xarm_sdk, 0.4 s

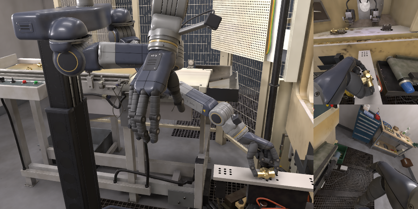R 446 -492 1237, 16 8 -98, -33 -94 -13, 96, tips 15 -12 123, 21 106 124, 4 106 125, -13 107 122, -28 104 102. L 700 -171 920, 20 -53 -82, -97 -24 -8, 34, tips 17 -12 124, 16 -76 126, 6 -46 62, -10 -43 56, -22 -42 51. Camera 556 -975 1480, -24 89 -39, 97 25 -3
right.set_servo_cartesian([446.0, -492.2, 1237.0, -172.4, -7.3, -20.2])
right.set_gripper_position(850)
right.move_thumb(14.9, -12.0, 123.1)
right.move_index(21.1, 105.6, 124.2)
right.move_middle(3.9, 106.3, 125.3)
right.move_ring(-12.6, 106.7, 121.6)
right.move_little(-28.2, 104.4, 102.2)
left.set_servo_cartesian([700.5, -171.4, 920.5, -174.2, -34.3, -79.3])
left.set_gripper_position(300)
left.move_thumb(16.7, -12.0, 124.4)
left.move_index(16.0, -76.2, 125.5)
left.move_middle(6.0, -45.5, 62.4)
left.move_ring(-10.0, -42.8, 55.5)
left.move_little(-22.0, -41.9, 50.7)

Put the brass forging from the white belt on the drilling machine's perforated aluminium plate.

right.set_servo_cartesian([446.4, -492.2, 1237.0, -172.3, -7.3, -20.1])
left.set_servo_cartesian([699.8, -171.7, 917.7, -174.2, -34.2, -79.2])
left.set_gripper_position(380)
left.move_thumb(16.4, -4.9, 124.4)
left.move_index(16.7, -84.8, 125.6)
left.move_middle(6.0, -45.0, 64.9)
left.move_ring(-10.0, -42.4, 57.4)
left.move_little(-21.8, -40.9, 52.7)
